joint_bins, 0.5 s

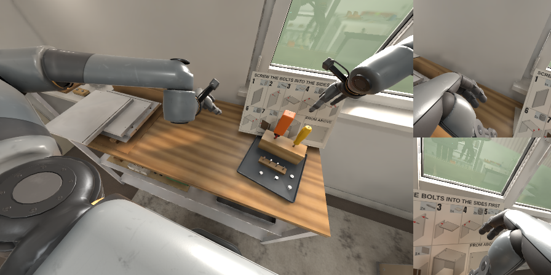R joints 95 71 -87 91 -108 59 -99, 673 -184 1042, 17 22 -96, 89 -45 6, 75, tips 17 3 125, 28 94 126, 6 95 125, -17 95 121. L joints 74 93 -68 138 -135 66 -38, 522 167 1029, 52 -48 -71, -68 -74 0, 48, tips 17 -15 124, 26 -79 125, 6 -81 125, -16 -81 121. Torso joints 619. Base. Head 23 51. Camera 120 29 1373, 58 24 -78, 39 -92 0

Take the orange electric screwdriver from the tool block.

140 99 124 119 140 150 76 178 128 132 127 127 125 127 128 124 127 128 126 128 128 128 128 128 127 128 128 130 128 137 129 128 124 128 128 126 128 128 128 128 128 128 128 128 128 128
